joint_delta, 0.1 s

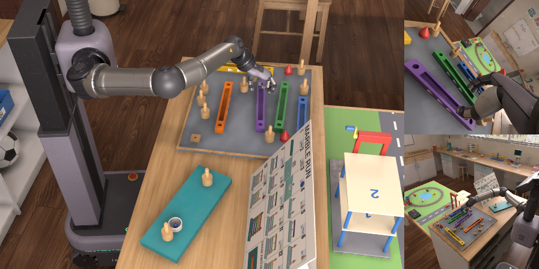R joints 105 28 72 84 -110 -66 72, 618 -54 929, -1 0 -100, 99 -15 -1, 43, tips 13 12 104, 20 67 106, 5 67 105, -9 34 56. Torso joints 713. Base. Camera 422 -1283 1961, -1 70 -71, 100 -3 -3

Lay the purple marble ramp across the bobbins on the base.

R478471493468488524502501t500500500i499500500m500500500r500500500 B500500500
